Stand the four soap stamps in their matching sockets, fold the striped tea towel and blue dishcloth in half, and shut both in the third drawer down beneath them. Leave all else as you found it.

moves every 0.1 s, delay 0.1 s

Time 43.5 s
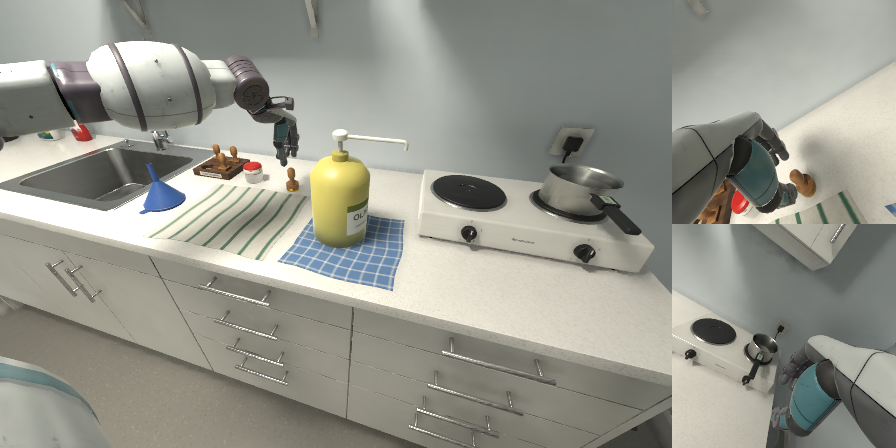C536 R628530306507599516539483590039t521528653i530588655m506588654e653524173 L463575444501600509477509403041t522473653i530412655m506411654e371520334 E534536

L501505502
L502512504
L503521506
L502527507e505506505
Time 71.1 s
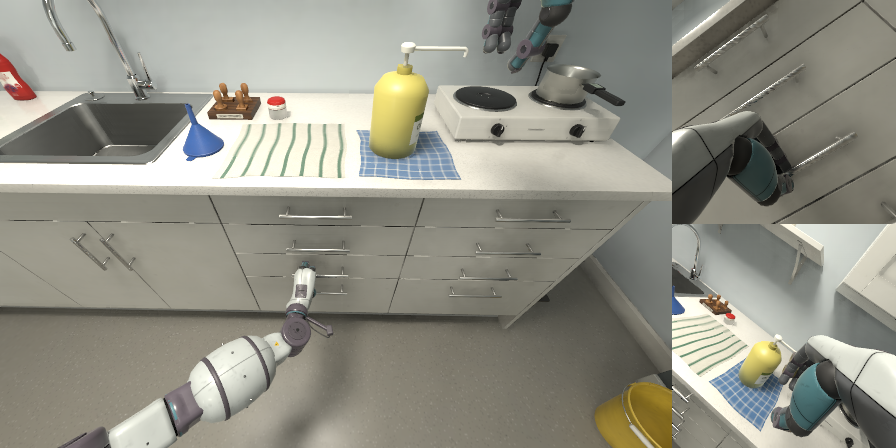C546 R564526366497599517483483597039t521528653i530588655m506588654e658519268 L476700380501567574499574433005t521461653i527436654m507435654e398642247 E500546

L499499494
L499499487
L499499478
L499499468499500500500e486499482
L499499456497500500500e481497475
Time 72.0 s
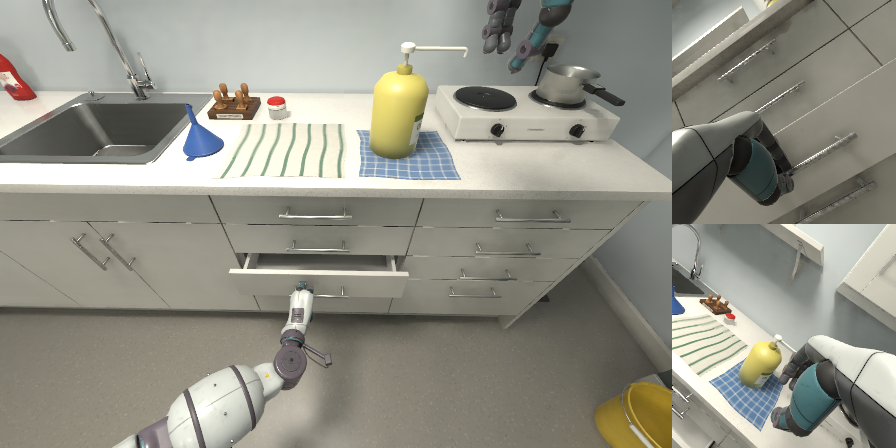C546 R564526366497599517483483597039t521528653i530588655m506588654e658519268 L476700357502570571499571430006t521461653i527435654m507434655e389641233 E500546

L498499445495500500500e483493469
L498499445496500500500e484493470
L498499445496499500500e484493470
L498499445495499500500e486492470
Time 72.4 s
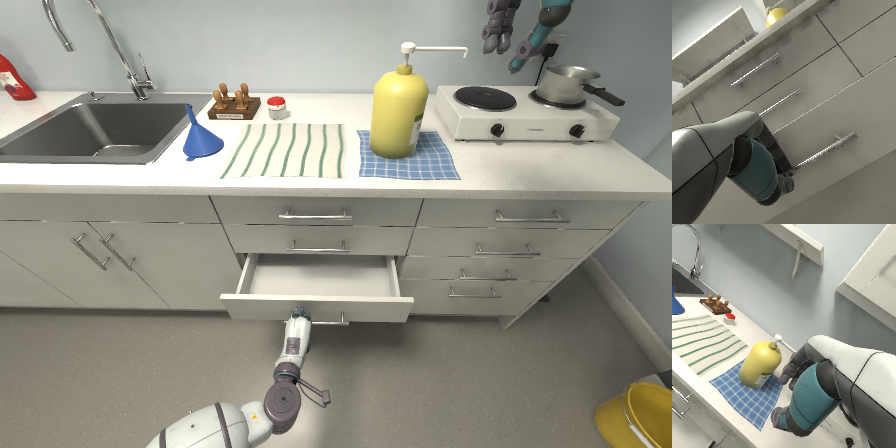C546 R564526366497599517483483597039t521528653i530588655m506588654e658519268 L475700334502575566498566425005t521461653i527435654m507435655e382638220 E500546

L498499445495500500500e486491471
L498499445495500500500e486490472
L498499445495500500500e488490472
L498500448495500500500e490490474
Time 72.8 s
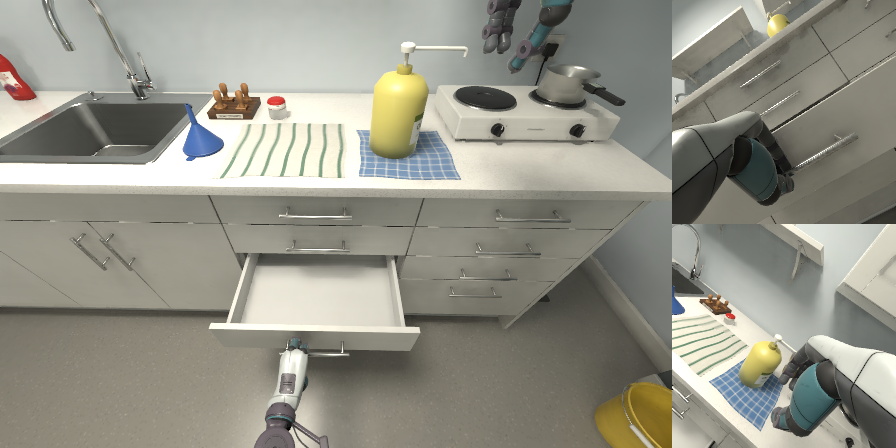C546 R564526366497599517483483597039t521528653i530588655m506588654e658519268 L475700311502579561499561421005t521461653i527435654m507435654e376635208 E500546

L498500453496500501500e491490477
L498500465497499501500e494493483
L498500478497499500500
L498500490t505463485m499511494
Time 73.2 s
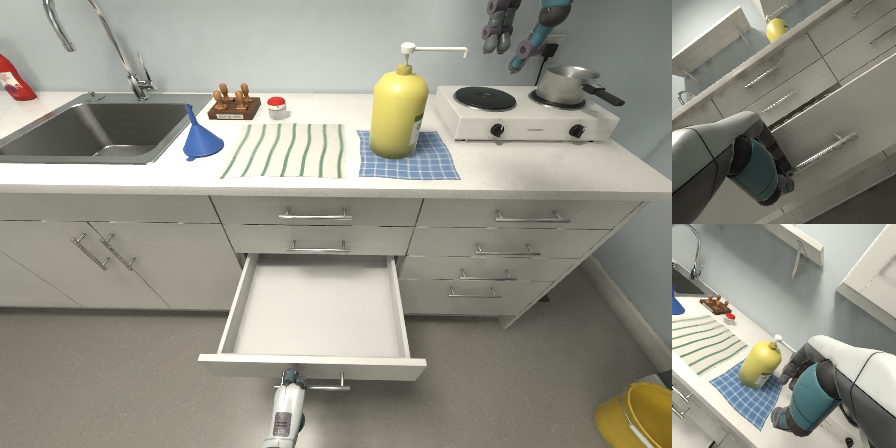C546 R564526366497599517483483597039t521528653i530588655m506588654e658519268 L475700293501582558498558418005t521462653i527436653m507435654e373631199 E500546

L499500496
L499500498
Lt505463485m501510495
Rt500498500i500502500m500502500 L498499498t503472491i502517492m501507496
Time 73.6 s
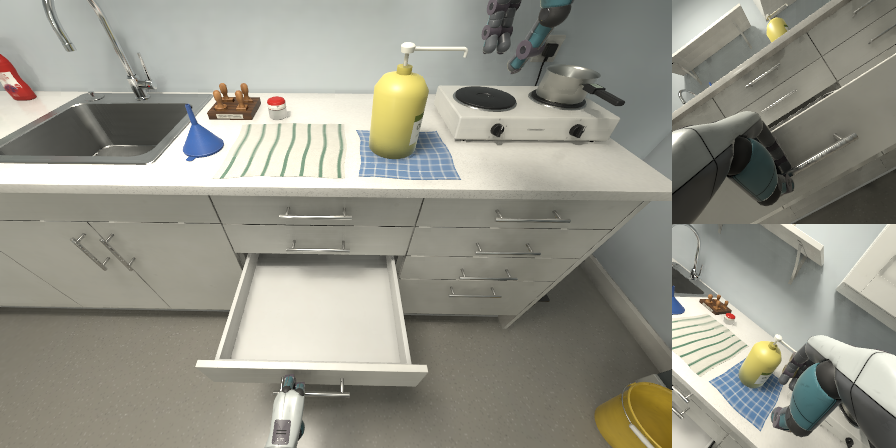C546 R564526366497599517483483597039t521528653i530588655m506588654e658519268 L475700290501582557499557418005t521461653i527436653m505435654e373631198 E500546

Rt500495500i500505500m500505500 L498494495t501490498i501506498m501503499
Rt500495500 L498486492t500501500i499500500m501500500
L499472489i498499500m500499500
L499459489i498497500m499498500e487488496
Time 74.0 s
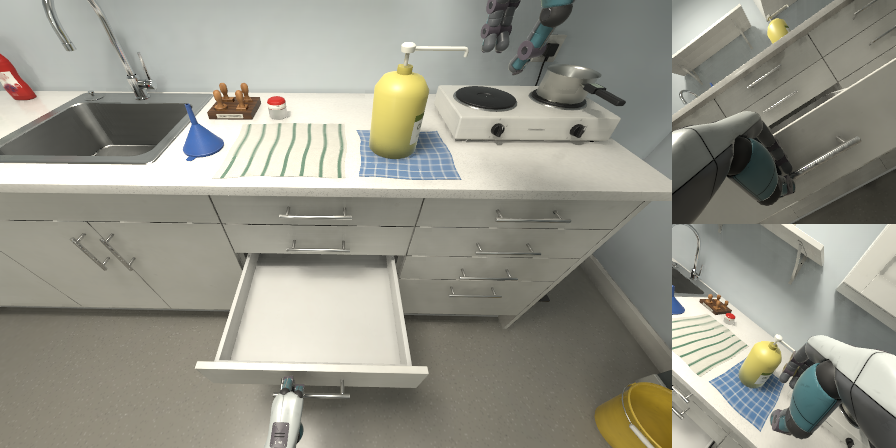C546 R564526366497599517483483597048t521524653i530592655m506593654e658519268 L474696288501583556499556417005t521462654i528438653m505436654e372630197 E500546

L499453495t500502500i500492501m499494501e486488501
L498449506499501500500t500499500i501492501m500492501e487489506
L496453521497501500500t500502500i502490501m501490500e487491515
L492459534496501501500t500505500i502490501m501490500e488492525
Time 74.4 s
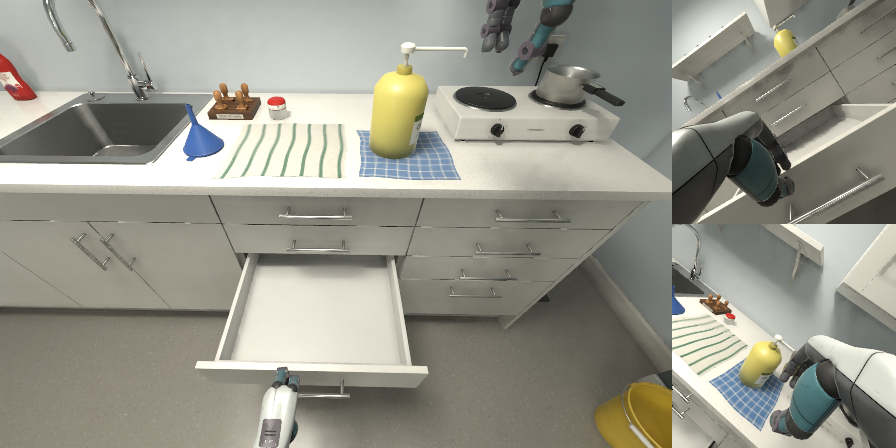C546 R564526366497599517483483597049t521523653i530593655m506593654e658519268 L474676289502584555498555416013t521463653i528430654m505429654e366625197 E500546

R497502502 L489465542494502501500t500508500i501489500m501489500e488491533
R493506504 L487470546493502501500t501510500i501488500m500489500e487489538
R488511507 L487472547493502501500t501511500i501488500m500488500e488488541
R485514510 L487472548494502501500t500511500i500489500m500489500e489486541
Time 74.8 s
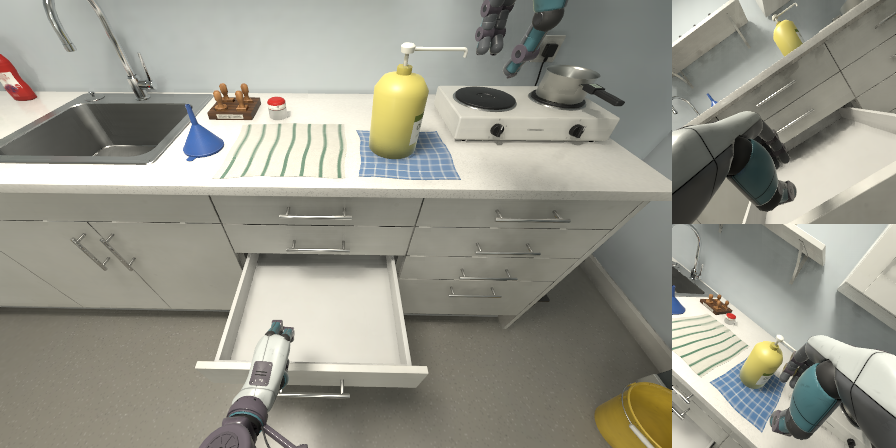C546 R562528367497599517483483597049t521523653i530593655m506593654e657520269 L469661307501588547496547412035t521471653i529416654m506416654e360621211 E500546

R481517512499500500500 L487472548493502500500t500506500e490485542
R478519513 L487471548493502500500t500502500i500496500e491483542
R475523514 L487471548493502501500t500499500e492482542
R473523515500500500500 L487470547493502501500t500498500e494481540
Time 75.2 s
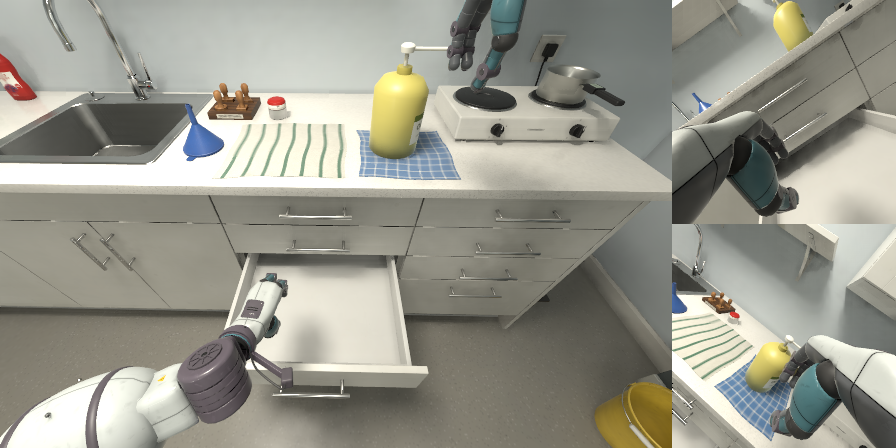C546 R553535372497599515483484597049t521523653i530593655m506593654e653520276 L463649328502593538493538408052t521479653i530407654m506407654e356615229 E500546

R473524516 L486468544493502501500e494479538
R473524516 L486464541493502500500e494476536
R473523516500500500500 L486458535493502500500
R473523515 L486454528493502501500
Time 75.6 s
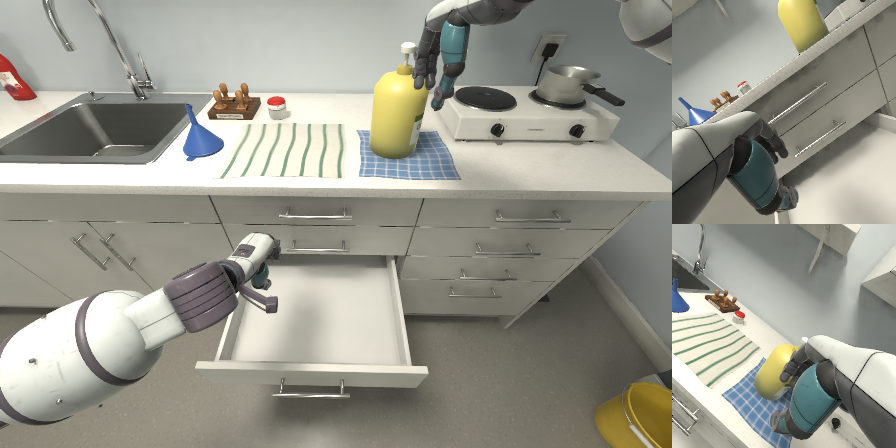C546 R541546379497599515483485597049t521523653i530593655m506593654e646522286 L457635346502596528490528404050t521477653i530407654m506407654e354606246 E500546

R473524515499501500500 L486450521494502501500
R474524516 L485447515494502500500e492470523
R473523516 L485447511494502500500e492469522
R473523516 L486446510494502501500e495472522
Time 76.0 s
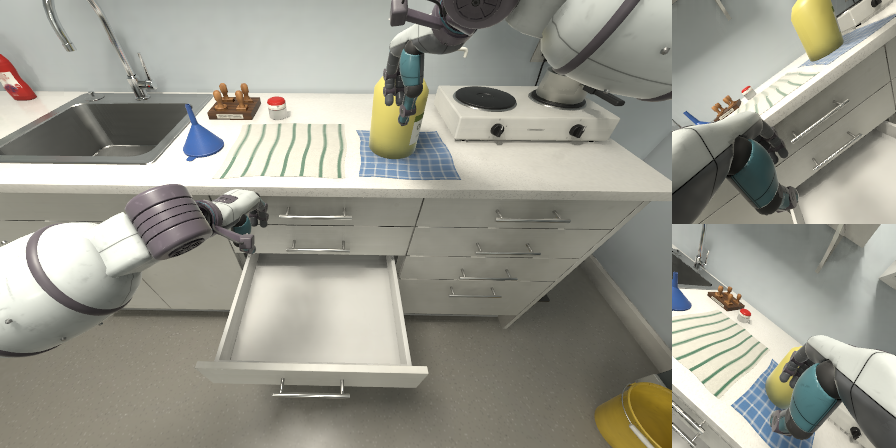C546 R530556386498599513484487598049t521523653i530593655m506593654e637525296 L451613354502598518487518403050t521477653i530407654m506407654e352594258 E500546

R473523517500500500500 L486447513494502501500e500475523
R475522519499500500500 L485450519494501501500e503477525
R475522521499500500500 L484457529495501501500e507481527
R476522523498500500500 L484465539495501500500e511485529
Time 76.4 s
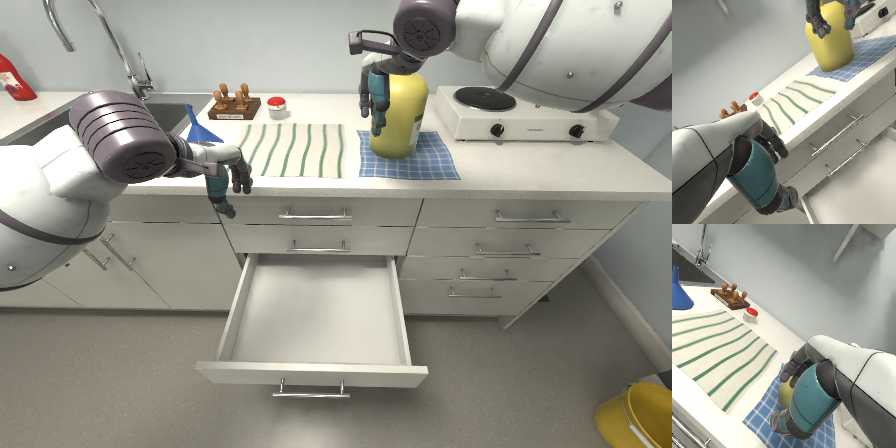C546 R518566393498599512484488598049t521523653i530593655m506593654e627528306 L445591361501600510484510402050t521477653i530407654m506407654e351583268 E500546

R477520525498501500500 L485476547496501500500
R479520526498501500500 L486487553497501500500
R480519528498501499500 L488497555
R481517530498501499500 L489503555499500501500
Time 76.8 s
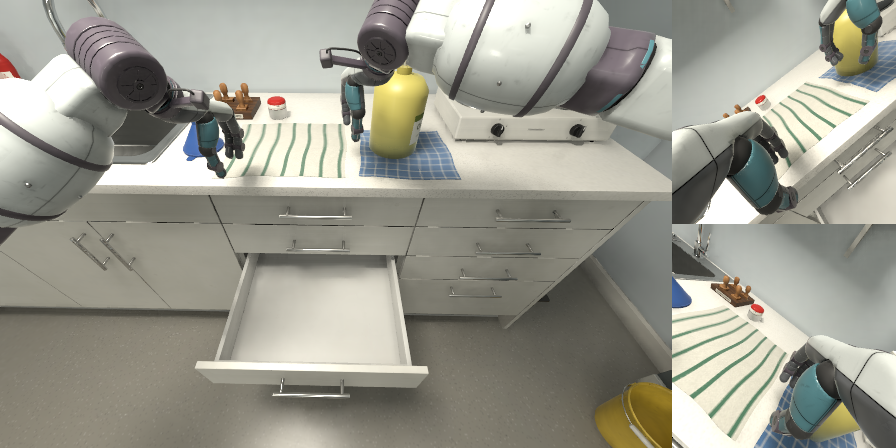C546 R508574404499600507485493599049t521523653i530593655m506593654e615532314 L438581381501600503483503402050t521477653i530407654m506407654e357578280 E500546

R481516531497501500500e469503516 L489505556
R483516531497501500500 L489506556500500500500
R486517529498501500500 L489506556500500500500e522494525
R489519526498500500500 L489507555500500501500e523492525
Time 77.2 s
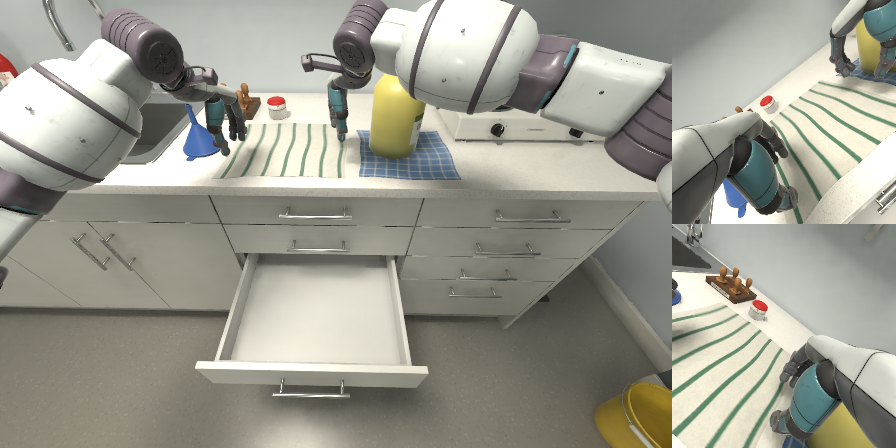C546 R501582417500600502486498599049t521523653i530593655m506593654e601534322 L433583405501600500482500402050t521477653i530407654m506407654e367577292 E500546

R493517523499500500500 L492511551e524494523
R495515519 L495514545
R498512513 L497514531
R500508507 L499511518
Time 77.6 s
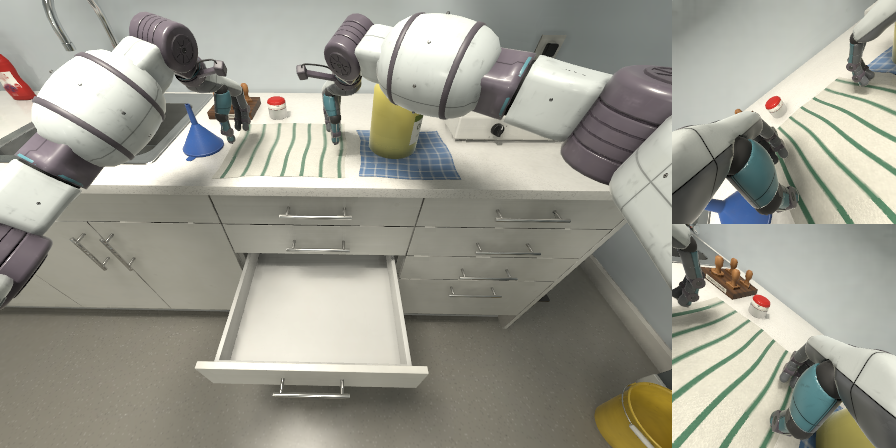C546 R497589426500600499487501599049t521523653i530593655m506593654e591538326 L430588425501600499482499402050t521477653i530407654m506407654e378574303 E500546

R501503503 L500507508
hold
hold
hold
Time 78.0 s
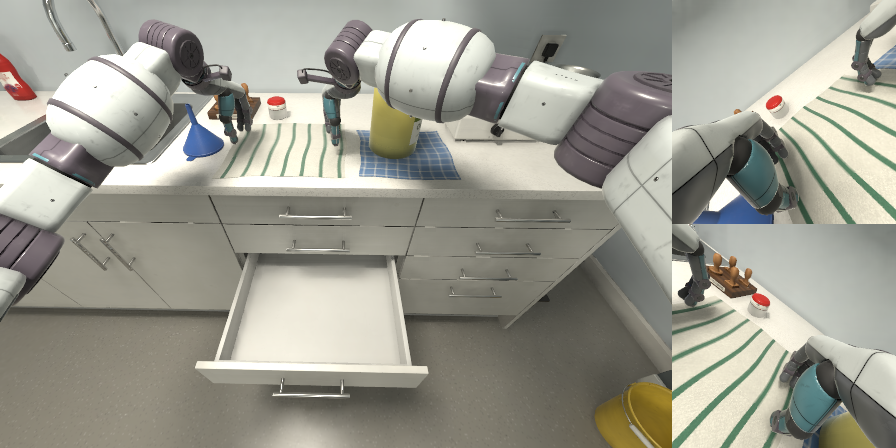C546 R497591428500600500487500599049t521523653i530593655m506593654e590539326 L430590428500600500482500402050t521477653i530407654m506407654e381574305 E500546

hold
R500500500
hold
L500501500
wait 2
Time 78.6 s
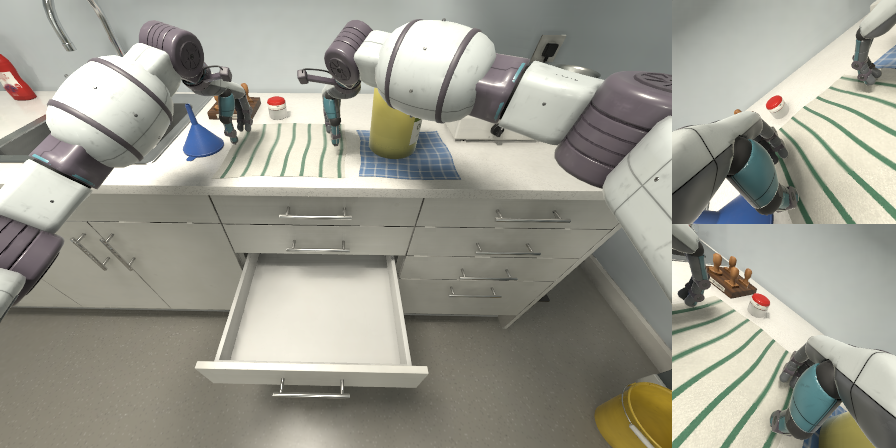C546 R497591427500600500487500599049t521523653i530593655m506593654e590539326 L430590428500600500482500402050t521477653i530407654m506407654e381574305 E500546

hold
R500504498 L500504500
R500508496 L500508499
R500512496 L500512499
